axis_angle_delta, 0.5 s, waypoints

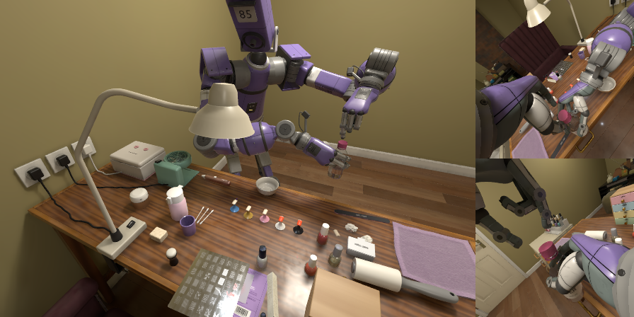R 562 128 177, 12 88 -46, 99 -14 -1, 22, tips 15 26 123, 23 60 124, 4 67 124, -10 44 55. L 559 113 278, 0 0 -100, -45 89 0, 23, tips 15 -21 124, 15 -73 126, 6 -44 74, -10 -40 66. Camera 1048 -423 590, -80 27 -53, 33 94 -2

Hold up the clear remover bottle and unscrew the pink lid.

right position: 0.0 -0.1 0.1; rotation: -0.16 0.04 0.99 0.7; gripper: 0.7; thumb: 0.2 4.2 -2.1; index: -0.2 -1.5 -0.6; middle: 0.1 -2.2 -1.0; ring: 0.0 -0.1 0.1
left position: 0.0 -0.2 -0.3; rotation: 0.02 0.04 -1.00 0.9; gripper: 2.3; thumb: 0.0 0.1 0.0; index: 0.0 -0.2 0.0; middle: 0.0 0.0 0.0; ring: 0.0 0.0 0.0
